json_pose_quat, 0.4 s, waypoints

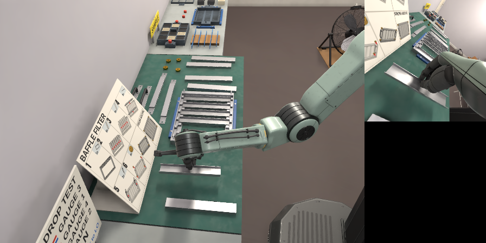R 634 187 74, 0 1 -100, 13 -99 0, 0, tips 20 49 148, 31 65 150, 8 66 149, -13 51 68. Base. Camera 406 909 976, 24 -70 -67, -96 -27 -6
{"arm": {"position": [0.634, 0.187, 0.074], "rotation": [0.003, -0.998, -0.063, -0.002], "gripper": 0.000, "thumb": [0.020, 0.049, 0.148], "index": [0.031, 0.065, 0.150], "middle": [0.008, 0.066, 0.149], "ring": [-0.013, 0.051, 0.068]}, "base": [0.000, 0.000, 0.000]}

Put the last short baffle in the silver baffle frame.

{"arm": {"position": [0.640, 0.072, 0.080], "rotation": [0.000, -0.998, -0.063, -0.001], "thumb": [0.020, 0.057, 0.146], "index": [0.030, 0.061, 0.148], "middle": [0.008, 0.062, 0.147], "ring": [-0.013, 0.051, 0.067]}}
